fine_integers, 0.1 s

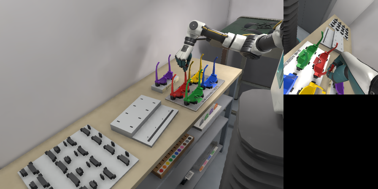R 428 -458 139, -2 -5 -100, 39 92 -6, 0, tips 15 38 124, 16 52 126, 6 45 62, -10 42 56, -22 42 51. Base. Camera 210 581 697, 37 -74 -56, -92 -39 -9
42832,-45806,13906,-6203,-30657,849,0,1486,3798,12384,1648,5213,12551,647,4544,6248,-1047,4212,5619,-2203,4191,5057,0,0,0

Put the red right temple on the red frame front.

42866,-45775,13242,-6212,-30654,865,0,1598,4632,12111,1760,4310,12224,649,4459,6292,-1021,4194,5650,-2149,4151,5076,-7,-10,-3
